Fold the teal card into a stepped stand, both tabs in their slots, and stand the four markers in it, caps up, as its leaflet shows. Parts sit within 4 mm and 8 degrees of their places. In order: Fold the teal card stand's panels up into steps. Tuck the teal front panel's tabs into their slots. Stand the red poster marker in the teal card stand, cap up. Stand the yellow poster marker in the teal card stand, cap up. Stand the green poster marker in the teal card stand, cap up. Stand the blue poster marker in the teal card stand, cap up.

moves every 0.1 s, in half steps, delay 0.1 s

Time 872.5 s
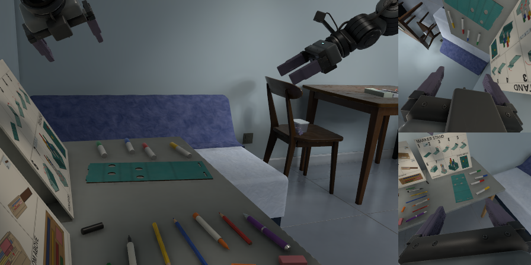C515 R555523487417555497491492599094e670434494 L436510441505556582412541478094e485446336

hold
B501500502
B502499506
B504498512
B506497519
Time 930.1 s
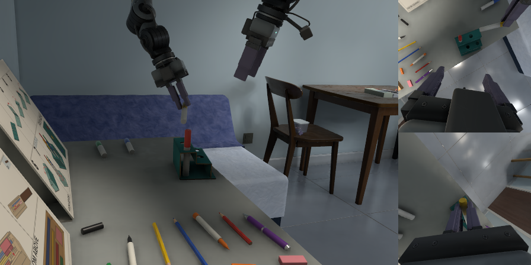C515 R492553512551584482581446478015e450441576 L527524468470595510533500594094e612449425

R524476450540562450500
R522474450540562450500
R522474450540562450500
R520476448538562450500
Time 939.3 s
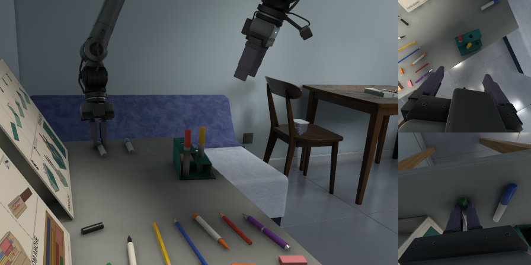C515 R427589516515593465592500540015e439454560 L527524468470595510533500594094e612449425

R500446500
R506416500504506496500
R516396494510514488500
R536398486520528476500
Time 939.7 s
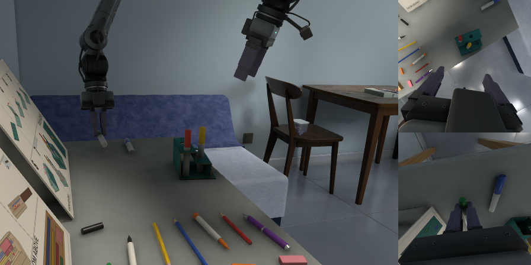C515 R428574516516593467593497537015e438440568 L527524468470595510533500594094e612449425

R554410478530542466500
R568432473536552458500e482486494
R572454471540556454500
R574470469542556454500
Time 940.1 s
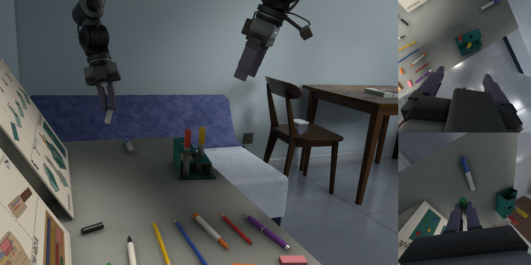C515 R440557511532593481595468501015e435436569 L527524468470595510534500594094e612449425

R578476469542556454500
R576476467542558454500
R574476467542558454500
R574474465540556454500
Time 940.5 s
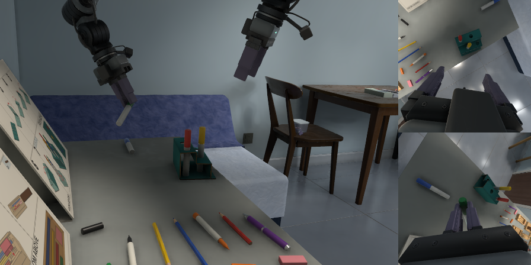C515 R456551504556582489568447450015e434445562 L527524468470595510533500594094e612449425

R574474465540556454500
R572474463542558454500
R570474463542558454500
R570472463540558456500
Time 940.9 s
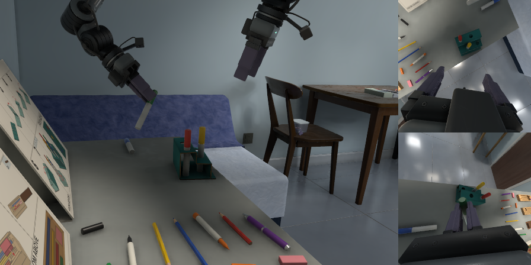C515 R472545496576563483519453414015e436452559 L527524468470595510533500594094e612449425

R568472461540558456500
R566476461540558456500
R562482461538554458500
R548500470528540468500
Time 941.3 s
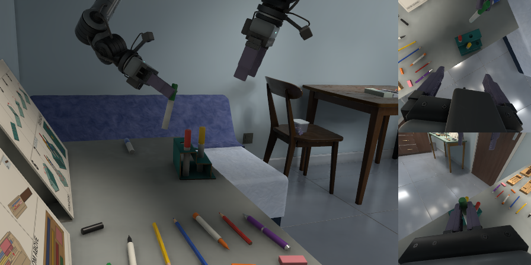C515 R487540487583544464468484407015e444456562 L527524468470595510533500594094e612449425

R528518482518526480500
R510518492510512490500
R502510498
hold
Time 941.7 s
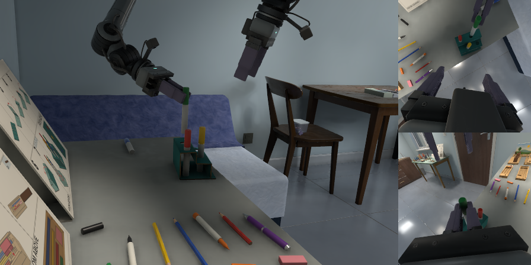C515 R493542483582537456452501412015e448459561 L527524468470595510533500594094e612449425

R500500500
hold
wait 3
R500500502
hold
